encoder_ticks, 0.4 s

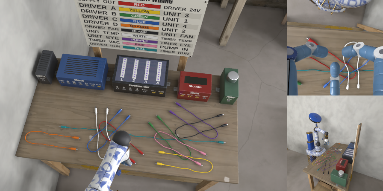R joints 9 -9 -4 112 4 85 -81, 331 -48 140, -11 11 -99, 40 91 6, 27, tips 0 -22 133, 19 11 133, -19 11 133. Torso joints 367. Base. Camera 62 -193 1478, 41 5 -91, 12 -99 0
2154,1948,1997,3320,2097,3011,1129,27,0,-22,133,19,11,133,-19,11,133,367,0,0,2048

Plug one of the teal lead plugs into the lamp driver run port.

2089,2042,2087,3283,2192,2941,1397,27,0,-23,133,19,11,133,-19,11,133,367,0,0,2048
